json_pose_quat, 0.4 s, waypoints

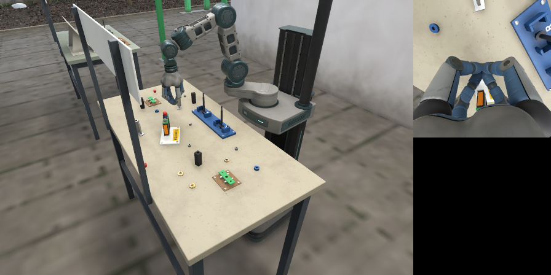R 467 -243 112, 1 -1 -100, 0 100 -1, 5, tips 0 -13 155, 12 0 155, 0 12 155, -12 0 155. Base. Camera 1042 828 732, -48 -66 -58, -80 60 -2
{"arm": {"position": [0.467, -0.243, 0.112], "rotation": [0.005, 0.000, 1.000, -0.003], "gripper": 0.005, "thumb": [0.000, -0.013, 0.155], "index": [0.012, 0.000, 0.155], "middle": [0.000, 0.012, 0.155], "ring": [-0.012, 0.000, 0.155]}, "base": [0.000, 0.000, 0.000]}

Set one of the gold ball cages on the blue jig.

{"arm": {"position": [0.338, -0.183, 0.196], "rotation": [-0.001, 0.005, 1.000, 0.001], "gripper": 0.000, "thumb": [0.000, -0.005, 0.151], "index": [-0.003, 0.000, 0.146], "middle": [0.000, -0.004, 0.146], "ring": [0.003, 0.000, 0.146]}}
